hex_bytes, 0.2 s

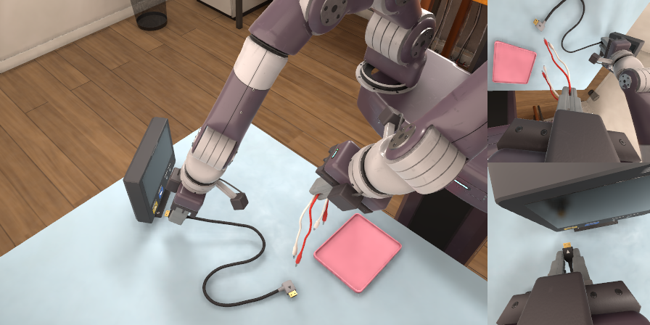R -136 703 497, -39 92 6, 18 2 98, 19. L 120 524 416, -34 82 46, -76 -52 38, 3. Base. Camera 762, 0 74 67, 100 1 0

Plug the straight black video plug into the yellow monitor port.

85584B82F8067FE7E8FFF800800800800800800FFF800800800
